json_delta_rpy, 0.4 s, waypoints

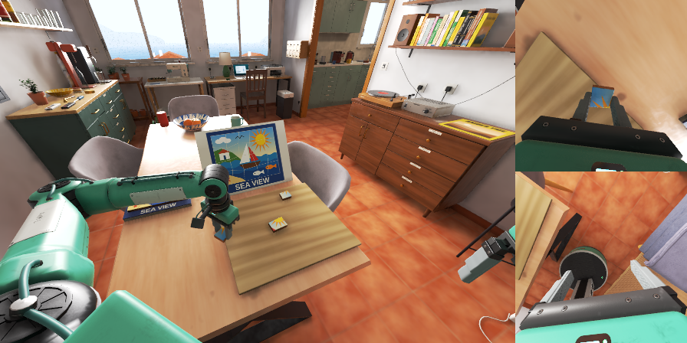R 424 -286 253, 0 0 -100, 0 -100 0, 110. L 429 295 72, -1 0 -100, 15 99 0, 37. Base. Camera 134 37 579, 74 34 -58, 41 -91 0

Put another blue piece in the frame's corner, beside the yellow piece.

{"right": {"position": {"x": 0.0, "y": 0.2, "z": 0.0}, "rotation": {"roll": 0.0, "pitch": -0.1, "yaw": 0.0}}, "left": {"position": {"x": 6.8, "y": 102.7, "z": -0.3}, "rotation": {"roll": 0.5, "pitch": -0.4, "yaw": 31.3}, "grip": 0.22}, "base": {"forward": 0.0, "left": -0.1, "turn_left": 0.0}}
